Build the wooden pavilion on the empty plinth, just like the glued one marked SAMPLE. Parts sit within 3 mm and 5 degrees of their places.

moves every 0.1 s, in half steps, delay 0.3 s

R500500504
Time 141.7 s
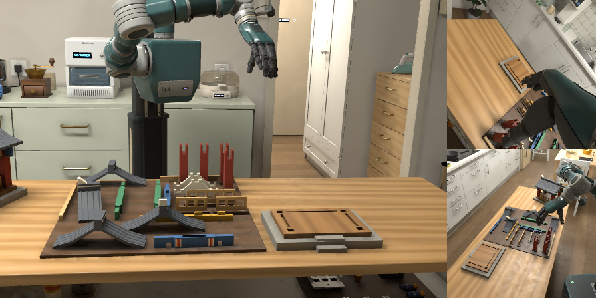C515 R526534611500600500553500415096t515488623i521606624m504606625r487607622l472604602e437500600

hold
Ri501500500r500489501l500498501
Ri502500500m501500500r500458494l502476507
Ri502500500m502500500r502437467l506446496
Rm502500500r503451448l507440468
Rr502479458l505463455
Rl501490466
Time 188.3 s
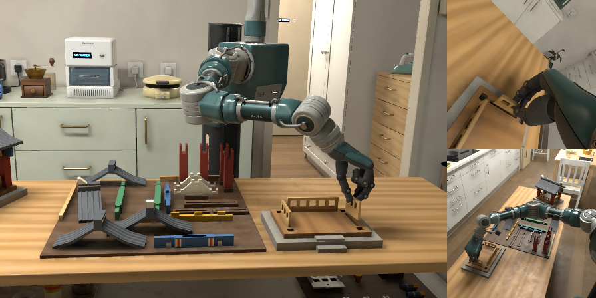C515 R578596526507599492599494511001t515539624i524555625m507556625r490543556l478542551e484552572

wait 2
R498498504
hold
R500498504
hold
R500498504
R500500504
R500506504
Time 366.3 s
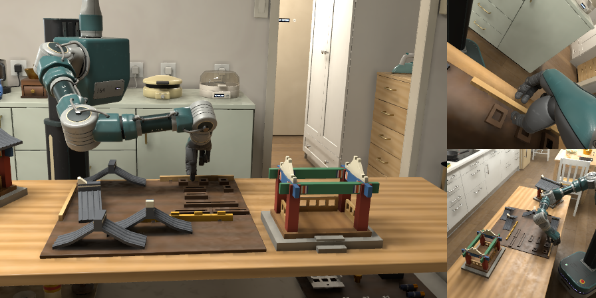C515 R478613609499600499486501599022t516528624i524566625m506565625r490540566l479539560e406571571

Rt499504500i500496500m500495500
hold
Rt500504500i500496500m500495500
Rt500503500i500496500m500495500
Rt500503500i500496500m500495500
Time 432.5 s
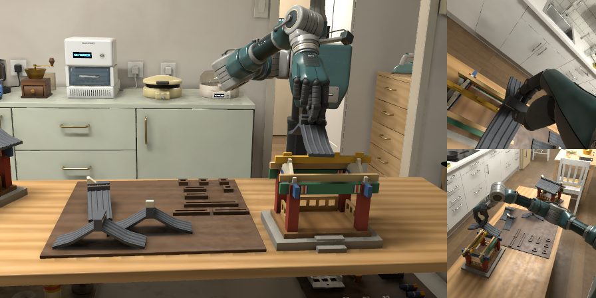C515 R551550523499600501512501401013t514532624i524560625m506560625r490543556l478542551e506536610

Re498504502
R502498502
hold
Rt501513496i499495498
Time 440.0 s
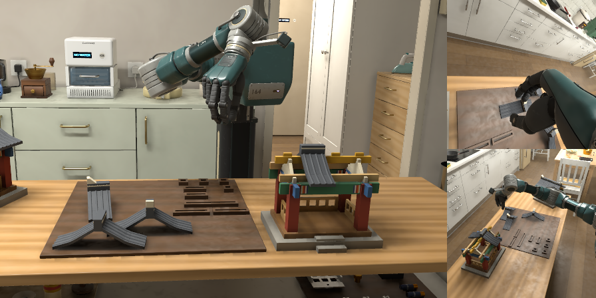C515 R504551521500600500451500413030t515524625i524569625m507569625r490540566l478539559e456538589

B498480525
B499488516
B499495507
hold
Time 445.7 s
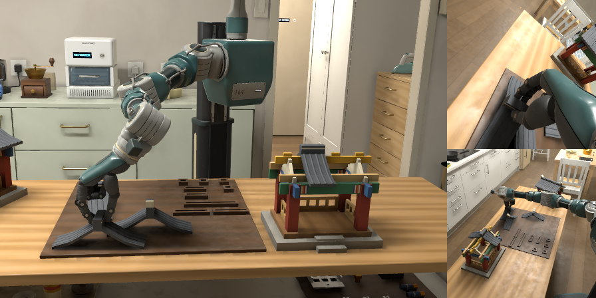C515 R437601495502600497400502493015t515531625i524562626m507562626r490540566l478539559e444551581

Rt501516495m499493497r500500497
R502488504t501516495i499492498m500492497r500500497l501500497
R502468504i499492497r500500497
R500444504r500500497l500501498
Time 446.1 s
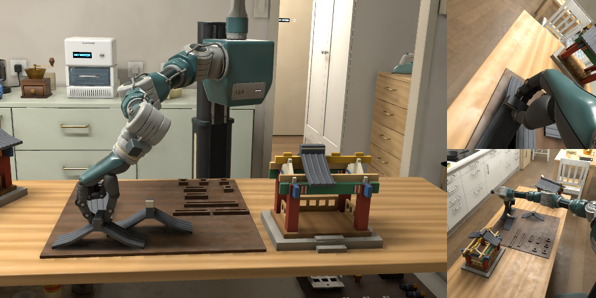C515 R437601495502600497400502493013t515533625i524561626m506561626r490540564l479539557e444551581

R500422504r500500497l500500498
R508406505500496500500
R521398509500488500500r500501497l500501498
R537404512500478500500
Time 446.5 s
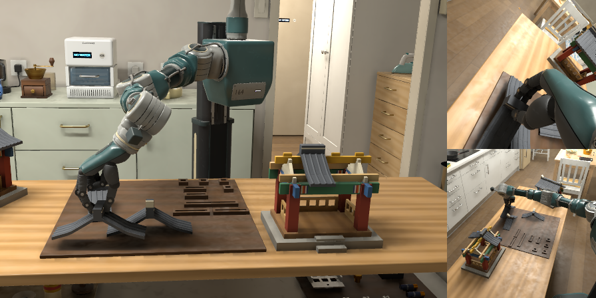C515 R437593495502600497400502493013t515533625i524561625m507561626r490540561l479540554e443549581

R553420515500468500500
R565436518500464502500r500501499l500501499e488482503
R571448520502462502500e492484503
R577454519502462500500
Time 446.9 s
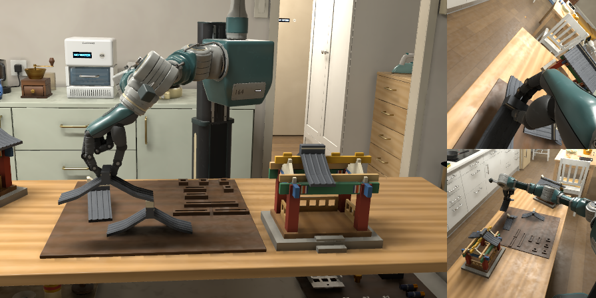C515 R443573496502600497402501481013t515533625i524561625m507561626r490541557l479541552e441543581

R581460521502462500500r499501499
R586462523500462500500
R590464522500462500500
R596466524500462500500
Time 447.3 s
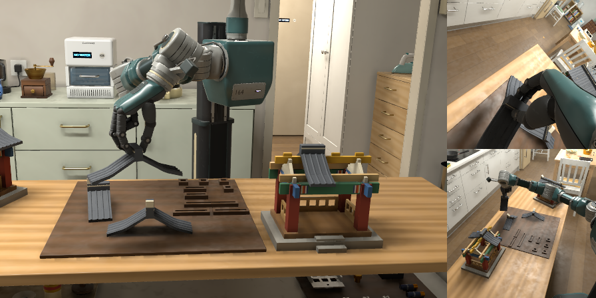C515 R458563499501600498411500455013t515533625i524561625m507561626r490541557l478541551e439540581

R602468526502462500500
R604468526502464500500e535490486
R606470525500466500500e539490486
R606472527500466500500e543490485
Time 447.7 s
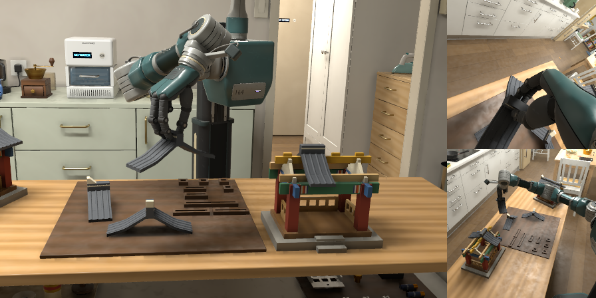C515 R477556504501600499427500432013t515533625i524561625m507561626r490542556l478542551e442539580

R606474527500468500500e549492485
R606476527500472500500e557492484
R608478527500474500500e563494486
R604480526502476500500e563486488
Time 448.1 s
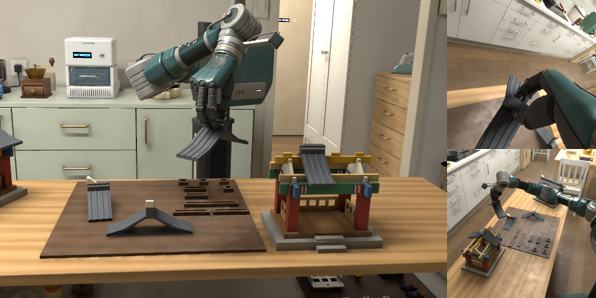C515 R497550509500600499444500417013t515533625i524561625m507561626r490542556l478542551e451537577

R598482524500478500500
R586484523500482500500
R571486520500486498500
R547490515500490498500
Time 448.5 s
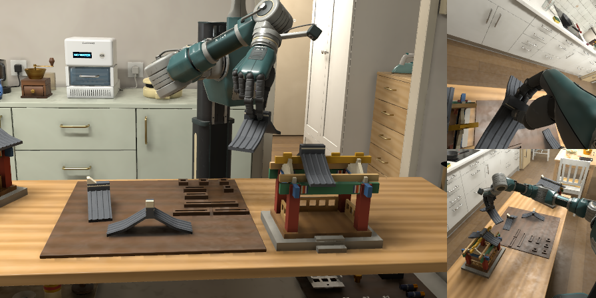C515 R522546514500600500463500407013t515533625i524561625m507561626r490542556l478542551e464535574

R521494509
R504498504
hold
hold
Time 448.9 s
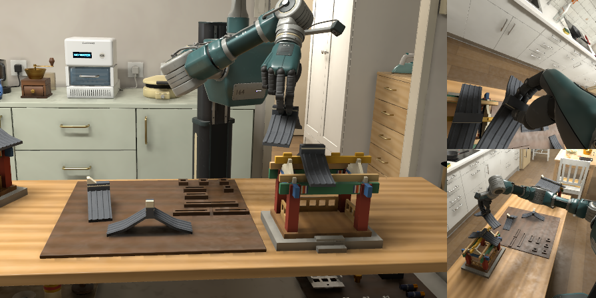C515 R535543518500600500472500404013t515533625i524561625m507561626r490542556l478542551e474533573

hold
R531502510500494502500
R563508518500486502500
R592514524500478502500t503516495m499491496r500501499
R600518526500472502500
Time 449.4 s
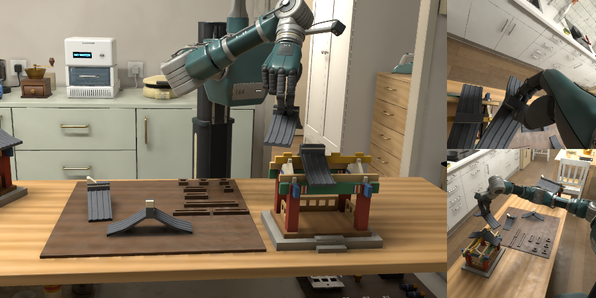C515 R535544517500600500472500404013t515533625i524561625m507561626r490542556l478542551e474533573

R598522524500468502500e550502505
R588528523498466500500
R567538518498468500500
R547552513500474500500
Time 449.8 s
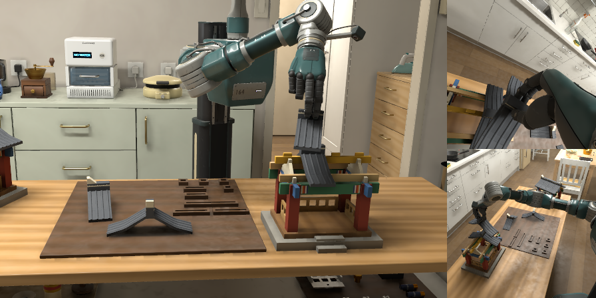C515 R552546521499600501486500401013t516533625i524561625m506561625r490543556l478542551e485534573

R525552508
R508546505500496498500
R500526504
Rt501516495m500493497
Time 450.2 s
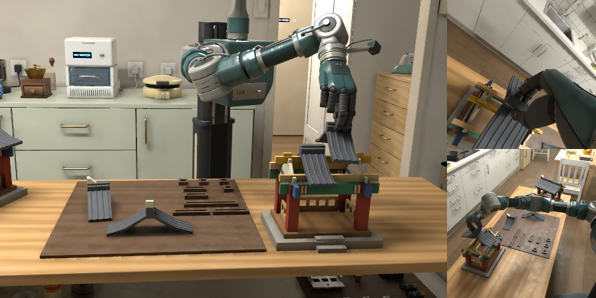C515 R566555524498600500509500400013t516533625i524561625m506560625r490543556l478542551e491537574

R500498504
hold
hold
hold
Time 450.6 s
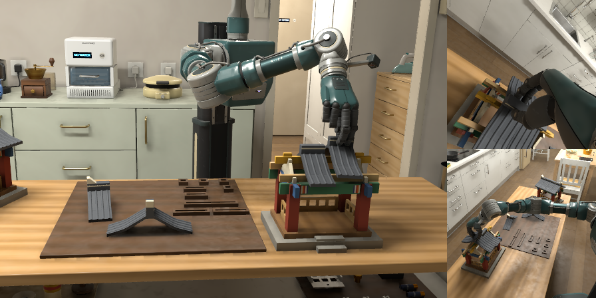C515 R567561525498600500510500401013t516533625i524561625m506561625r490543556l478542551e490541574

R500500502
hold
R500498502
hold
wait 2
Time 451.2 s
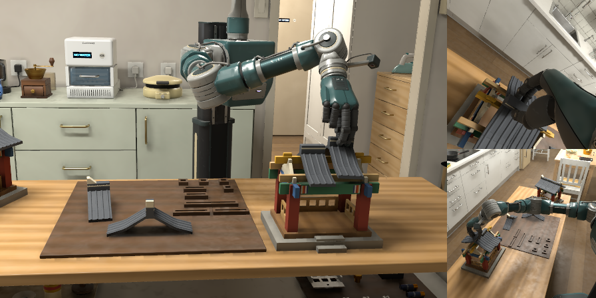C515 R567562525498600500510500401013t516533625i524561625m507561625r490543556l478542551e490541574

R498500504
R496500502500498498500
R494502502502496496500
R494502502502496496500
R494502504502498496500
R496502504502498496500t500516495
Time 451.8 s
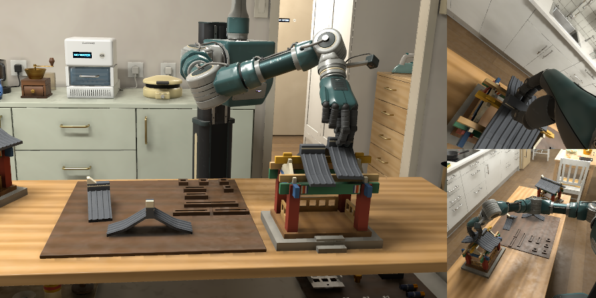C515 R567562525499600500511500401013t516533625i524561625m507561625r490543556l478542551e489542574

R494502504502498496500
R494502502502498496500
R494502502502498496500
R498506504
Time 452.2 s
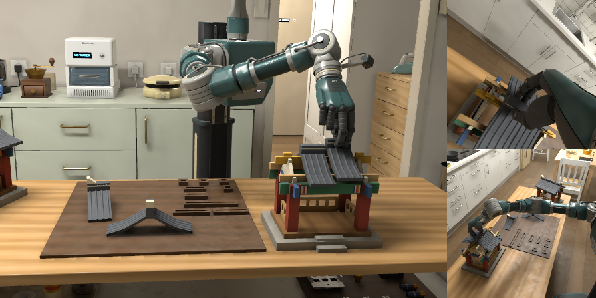C515 R566563525503600501513501401013t515533625i524561625m507561625r490543556l478542551e487543574

R502508504
R502508504
R502508502498500502500
R502508502498500506500
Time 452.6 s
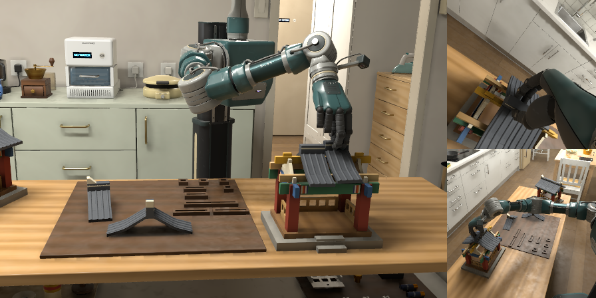C515 R565564525505600503514502401013t515533625i524561625m507561625r490543556l478542551e485544574

R502506504498500506500
hold
hold
hold
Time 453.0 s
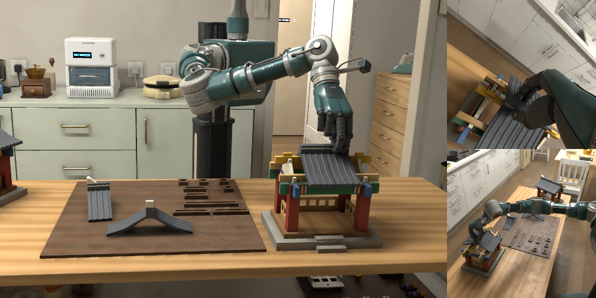C515 R565566525503600502514502401013t515533625i524561625m507561625r490543556l478542551e485545574

Rt500508498i499497500m500496499
Rt499500500i500500501m500499500
Rt500499500i500501500m500501500
Rt500499500i500501499m500502500
Rt500498499i500502499m500502499
Rt500498500i500503500m500503500
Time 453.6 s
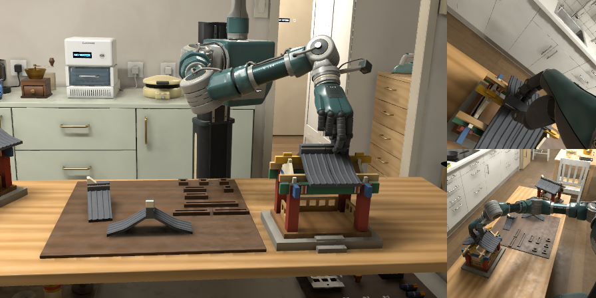C515 R565566525502600502514501401015t515531625i524562626m507561626r490543556l478542551e486545574

Rt500493500i500508500m500507500r500499504l500499502
Rt500494500i500505500l501498506
Ri500503500r500498507l500499504
Rt500499500m499501500
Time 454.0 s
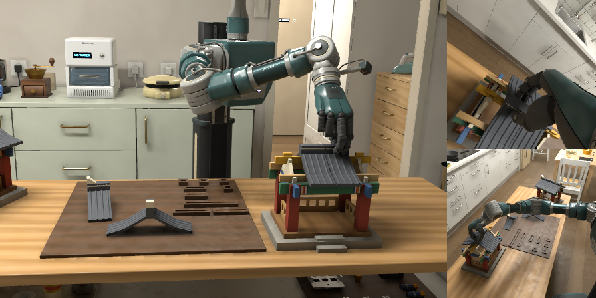C515 R565566525502600502514501401019t515529625i524564625m507564625r490543556l478542551e486545574

R500490502r500501503l500500502
R500472502r500500502
R490458503500496500500r500500502
R470452500500488500500l500500502
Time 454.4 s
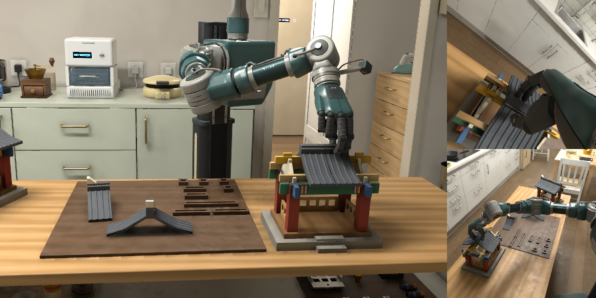C515 R565566525502600502514501401031t515524625i524569625m506570625r490540563l478540556e486545574

R443456494498482502500r500499501e447480493
R421464491498478502500l501500501
R409474490500478500500r500500501
R407482490500480500500l501499501
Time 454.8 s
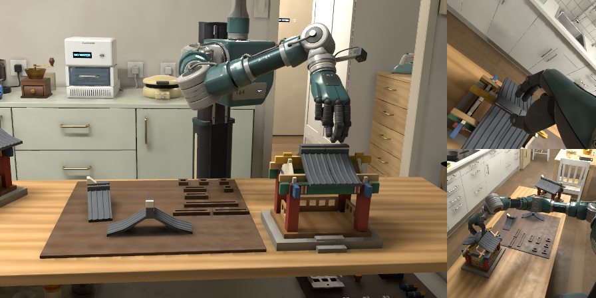C515 R561558524501600502520501402030t515524625i524569625m506570625r490541565l478540558e484542574

R413484489498482500500
R419486491498486502500
R429490492500488502500
R441492494500492500500
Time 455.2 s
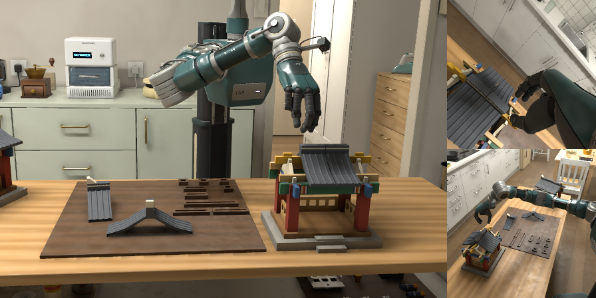C515 R542553521501600500534500406030t515524625i524569625m506570625r490540566l479539560e466541574

R460494497500496500500
R482496501
hold
hold
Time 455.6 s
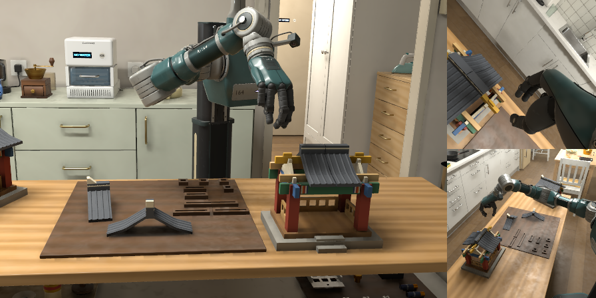C515 R528551519500600500541500409030t515524625i524569625m506570625r490540566l479539560e453541576

R500500502
B500501496
B499504485
B498508469
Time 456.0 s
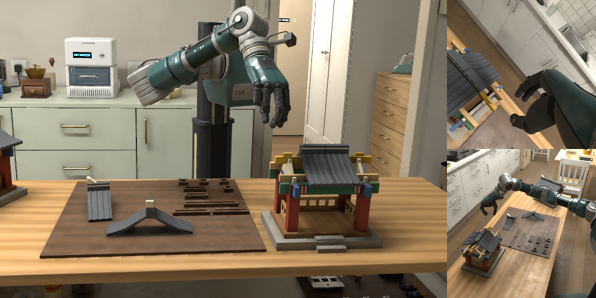C515 R527551519500600500542500409030t515524625i524569625m506570625r490540566l479539560e452541576

B496511453
B495514441
B495516433
B495518429
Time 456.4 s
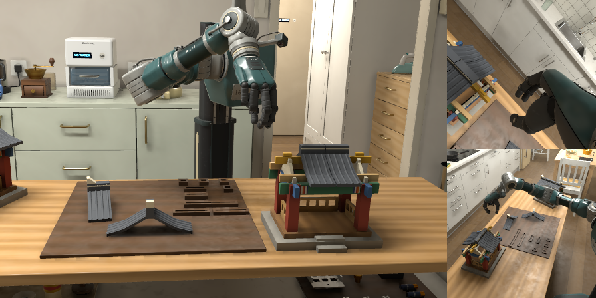C515 R518551519500600500536500407030t515524625i524569625m506570625r490540566l479539560e448541580

B495517429
B495516433
B496514440
B496512452
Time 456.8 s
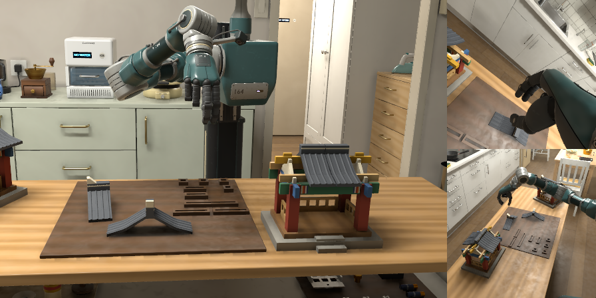C515 R488551525500600500517500401030t515524625i524569625m506570625r490540566l479539560e432541597

R502498502 B497508466
B499504483
hold
hold
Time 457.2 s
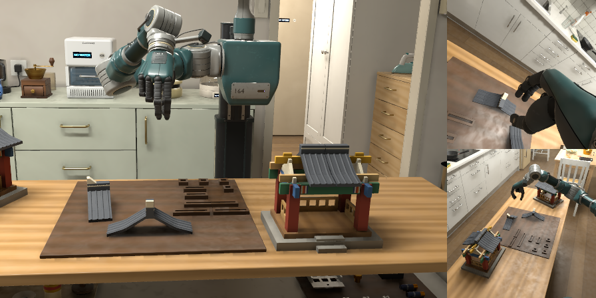C515 R465551534500600500501500400030t515524625i524569625m506570625r490540566l479539560e421541616

hold
hold
hold
hold
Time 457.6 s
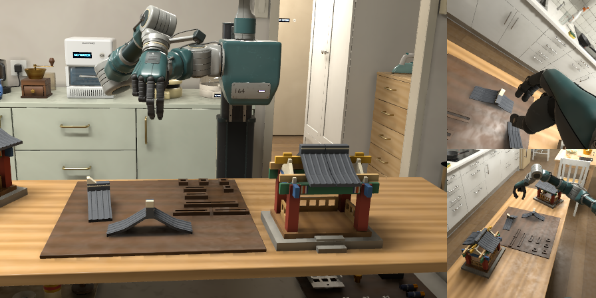C515 R462551535500600500499500400030t515524625i524569625m506570625r490540566l479539560e419541619

hold
R473510512500496500500
R441522522500492500500
R414536530500488500500
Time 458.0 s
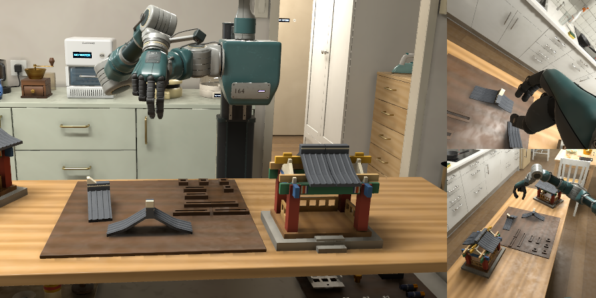C515 R462551535500600500499500400030t515524625i524569625m506570625r490540566l479539560e419541619

R408544532500484500500
R408554532500482500500
R414560530500482500500
R422572527500480500500
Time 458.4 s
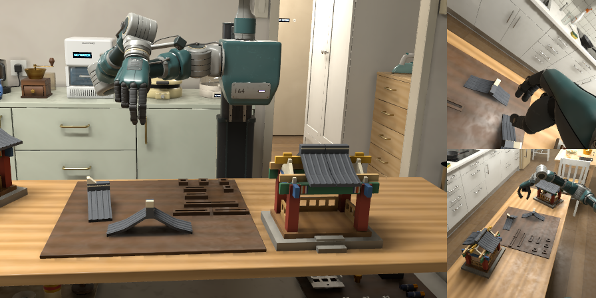C515 R449557539500600500505500400030t515524625i524569625m506570625r490540566l479539560e412543627

R429580525500480500500
R447582519500484500500
R465580514500488500500
R483570509500492500500
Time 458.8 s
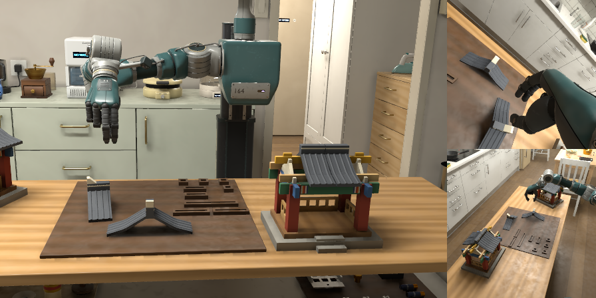C515 R431571545500600500520500402030t515524625i524569625m506570625r490540566l479539560e402545642

R492554506
R498528504
R500508502
R502498502
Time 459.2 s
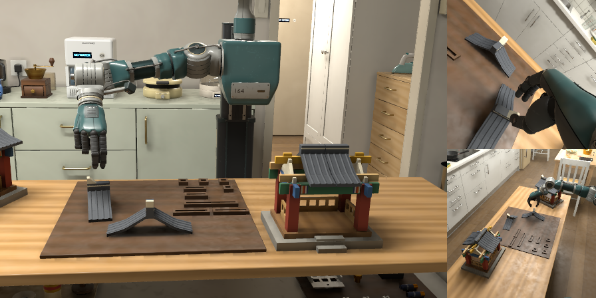C515 R424587547500600500527500404030t515524625i524569625m506570625r490540566l479539560e398547649

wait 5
R504498502
hold
hold
R502498502
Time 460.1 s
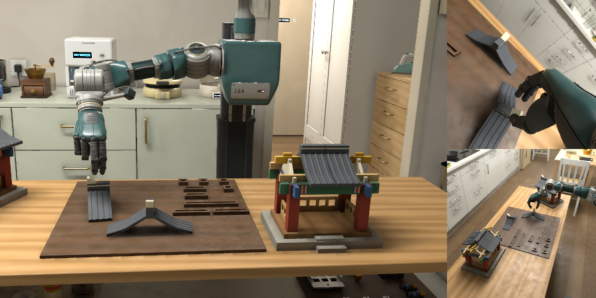C515 R423589547500600500527500404030t515524625i524569625m506570625r490540566l479539560e398548650

R500506504500500498500
R498520506502500496500
R498534506502500496500
R500540504e500504502
R502536504
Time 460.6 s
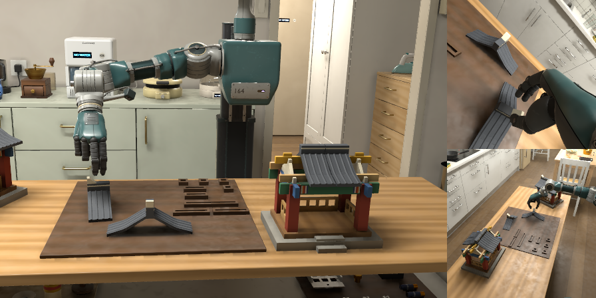C515 R424590547501600500527500404030t515524625i524569625m506570625r490540566l479539560e398548650

R502528502
R502518504
R502508504
hold
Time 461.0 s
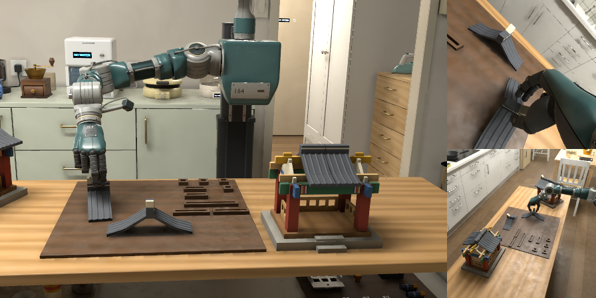C515 R423598547502600501527500404030t515524625i524569625m506570625r490540566l479539560e398549651

R502498502
hold
Rt500507500i500496500m500495500
hold
Rt500506500i500495500m500495500
Rt500506500i500495500m500495500
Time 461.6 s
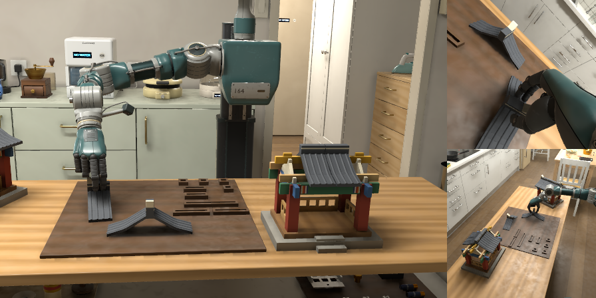C515 R423600547502600501527500404030t515524625i524569625m506570625r490540566l479539560e398549651

Rt500506500i500495500m500495500
Rt500504500i500495500m500494500
Rt501505498i499499499m500498498r500500499
Rt501511496i499497498m500496497r500500497l500500498
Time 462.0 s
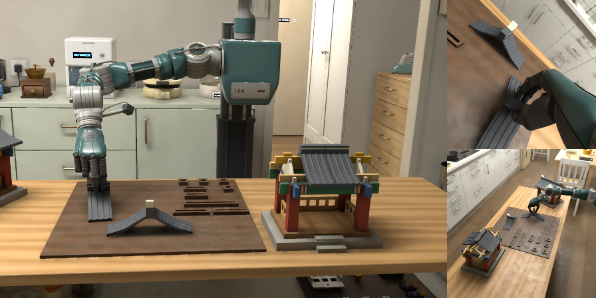C515 R423600547502600501527500404017t515531625i524563625m506563626r490540566l479539560e398549651

Rt502517494i499495498m500494497
Rt501515495i499493498r500500497l501500497
R502488502m500493497r500500497
R502470502r500500497l501501497
